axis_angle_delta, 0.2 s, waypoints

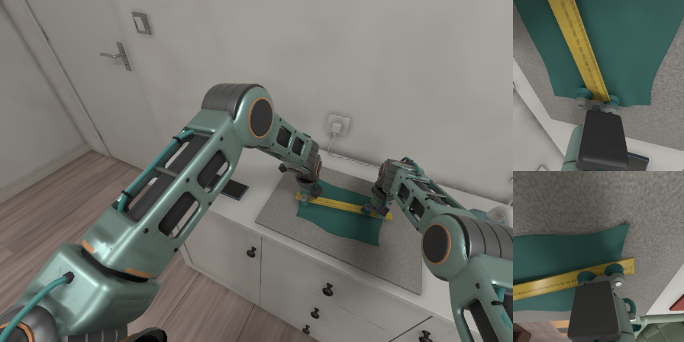R 716 -82 8, 1 0 -100, 26 -97 0, 40. L 676 126 25, 27 -10 -96, -88 39 -28, 40. Camera 121 38 648, 64 34 -69, 47 -88 0

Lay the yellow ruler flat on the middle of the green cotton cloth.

right position: -0.1 -0.2 -0.9; rotation: 0.38 0.84 0.38 0.3
left position: 0.3 0.9 0.1; rotation: -0.11 0.04 0.99 6.1
